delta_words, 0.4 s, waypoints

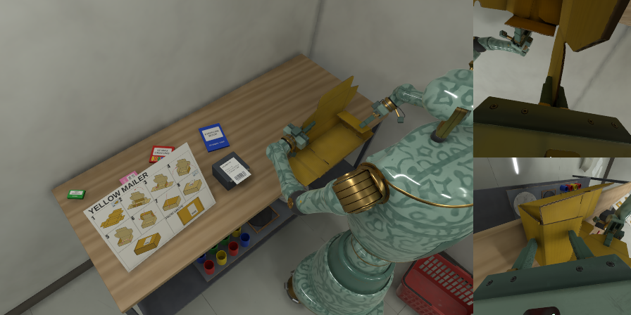R 594 1165 1057, -66 72 -21, -44 -60 -67, 63. L 340 1104 1006, 75 -18 63, -64 -1 77, 2. Base. Camera 2057, 1 80 60, 100 -1 0

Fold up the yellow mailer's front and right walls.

R left 12 down 19 away 7 tipaway 7 cw 14 tipright 11 close 3 L down 1 tipaway 0 close 2
